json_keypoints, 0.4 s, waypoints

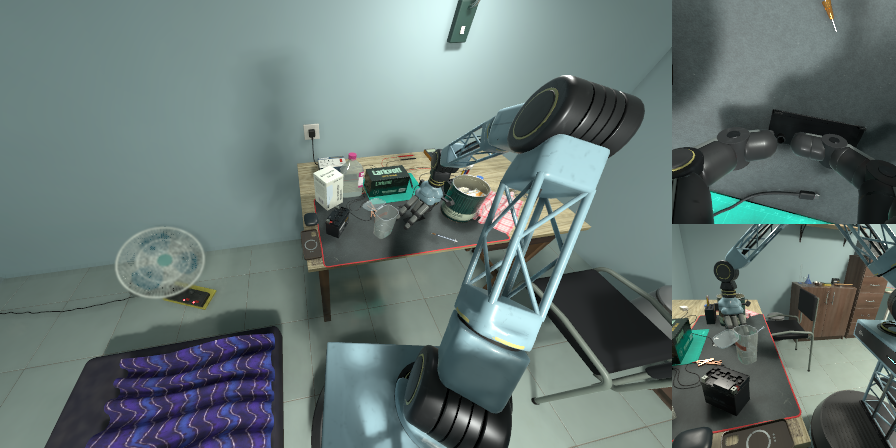R 748 -158 768, 1 4 -100, -56 83 3, 11, tips 0 -18 158, 30 125 157, 0 16 160, -30 125 157. Base. Head 2 48. Camera 19 206 1498, 67 2 -74, 3 -100 0
{"arm": {"points": [747.6, -162.7, 887.6, 757.1, -170.7, 767.2, 739.6, -144.8, 768.2], "thumb": [0.0, -18.3, 158.1], "index": [30.3, 124.7, 156.7], "middle": [0.0, 16.2, 160.1], "ring": [-30.3, 124.9, 156.7]}, "base": [0.0, 0.0, 0.000], "head": [0.034, 0.839]}

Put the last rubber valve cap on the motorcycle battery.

{"arm": {"points": [749.7, -163.5, 879.1, 759.4, -171.6, 758.7, 741.9, -145.6, 759.6], "thumb": [0.0, -18.0, 157.6], "index": [30.3, 123.9, 156.8], "middle": [0.0, 16.5, 160.3], "ring": [-30.3, 124.6, 157.0]}, "base": [-0.1, 0.0, 0.000], "head": [0.035, 0.839]}
